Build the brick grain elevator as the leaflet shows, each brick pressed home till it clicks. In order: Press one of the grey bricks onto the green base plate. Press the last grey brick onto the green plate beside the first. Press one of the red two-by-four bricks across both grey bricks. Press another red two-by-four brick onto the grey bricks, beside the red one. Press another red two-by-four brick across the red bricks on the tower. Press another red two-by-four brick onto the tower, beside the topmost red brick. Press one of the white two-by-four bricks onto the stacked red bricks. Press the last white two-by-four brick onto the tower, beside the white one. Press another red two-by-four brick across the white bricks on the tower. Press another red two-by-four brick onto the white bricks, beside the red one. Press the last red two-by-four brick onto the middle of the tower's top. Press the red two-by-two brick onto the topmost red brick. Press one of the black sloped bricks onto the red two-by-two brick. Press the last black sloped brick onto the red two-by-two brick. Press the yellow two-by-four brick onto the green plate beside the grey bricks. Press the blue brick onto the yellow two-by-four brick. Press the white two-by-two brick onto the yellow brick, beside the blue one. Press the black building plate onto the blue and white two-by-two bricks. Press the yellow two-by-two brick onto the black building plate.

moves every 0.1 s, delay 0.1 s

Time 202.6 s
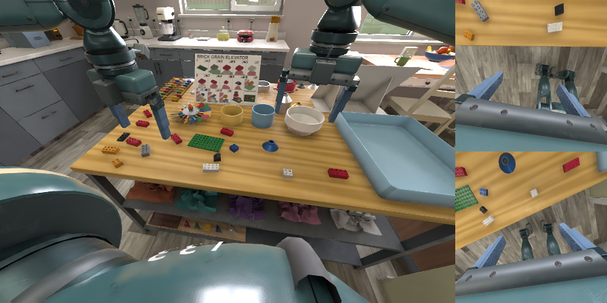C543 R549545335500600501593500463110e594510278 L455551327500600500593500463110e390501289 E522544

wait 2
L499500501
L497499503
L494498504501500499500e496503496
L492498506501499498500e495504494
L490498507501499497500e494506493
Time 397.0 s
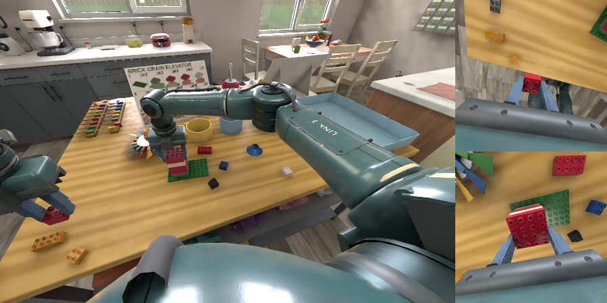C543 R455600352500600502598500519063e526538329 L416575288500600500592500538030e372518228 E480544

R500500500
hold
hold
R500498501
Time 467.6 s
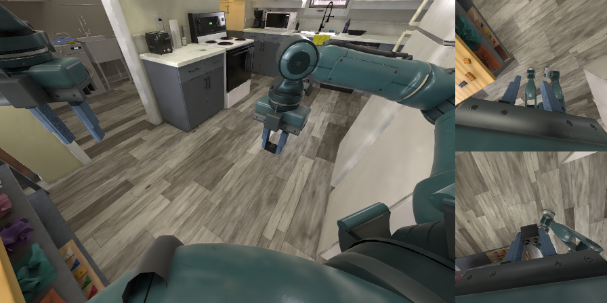C543 R533569331500600500579500438031e606528313 L434544310501600500598499520041e388500253 E480544

B516488538
B518487543
B520485548
B522484552
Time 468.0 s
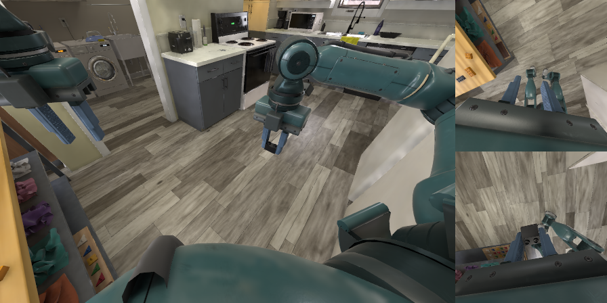C543 R533569331500600500579500438031e605528314 L434544310501600500598499520041e388500252 E480544

B524482556
B526481559
B527480563
B528480566
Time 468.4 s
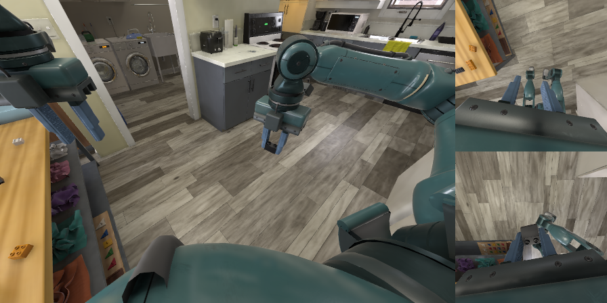C543 R533569331500600500579500438031e606528310 L434544310501600500598499520041e388500253 E480544

B530479570
B532477573
B533476576
B534476579
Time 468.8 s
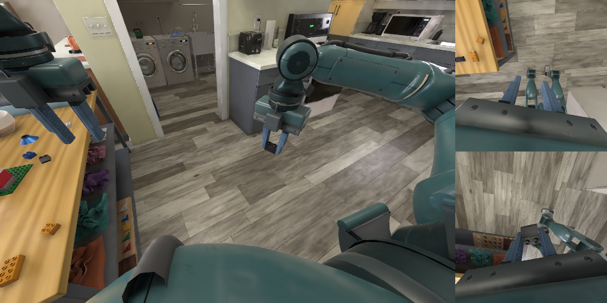C543 R533569331500600500579500438031e607528309 L434544310501600500598499520041e388500253 E480544

B535476581
B536475583
B537475585
B538474587
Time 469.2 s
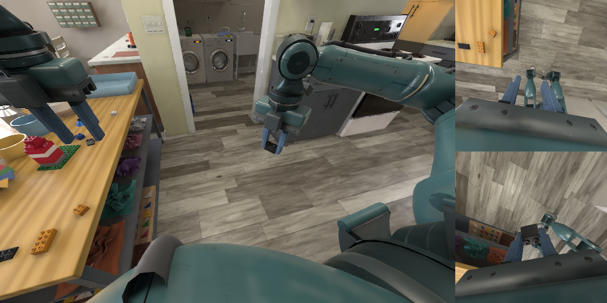C543 R533569331500600500579500438031e607528309 L434544310501600500598499520041e388500254 E480544

B538474587
B538473588
B539473589
B539473590
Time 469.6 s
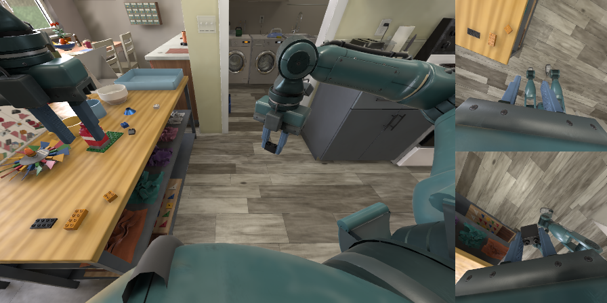C543 R533569331500600500579500438031e607528309 L434544310501600500598499520041e388500254 E480544

B539473590
B539473589
B539473589
B538474588
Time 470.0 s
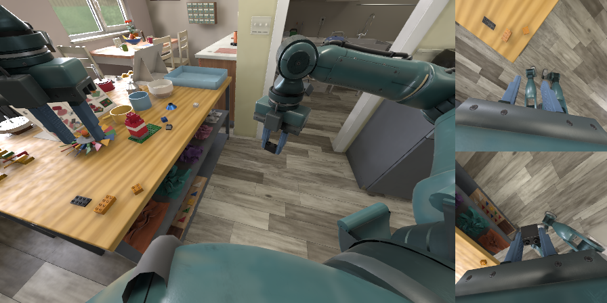C543 R533569331500600500579500438031e607528309 L434544310501600500598499520041e388500254 E480544

B538474588
B537475586
B536475584
B535475582
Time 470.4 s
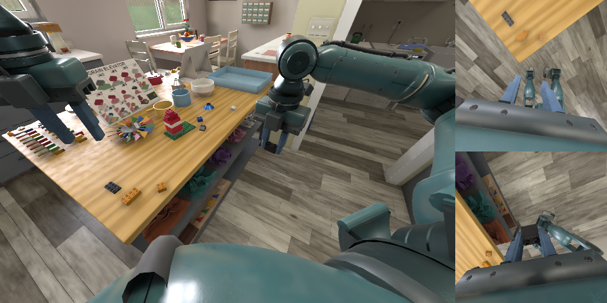C543 R533569330500600500579500438031e607528309 L434544310501600500598499520041e388500254 E480544

B535475580
B534476578
B532477575
B531478572
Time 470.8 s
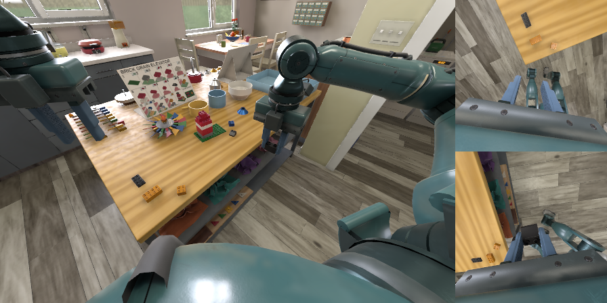C544 R533569330500600500579500438031e607527309 L434544310501600500598499520041e388500253 E480544

B530479569
B528480565
B526481562
B525482558
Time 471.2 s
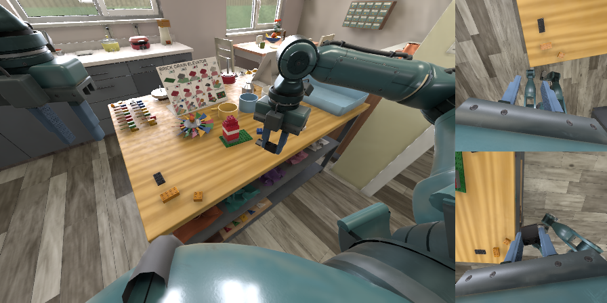C544 R533569330500600500579500438031e606527310 L434544310501600500598499520041e388500253 E480544

B523483554
B521484550
B519485546
B518487542
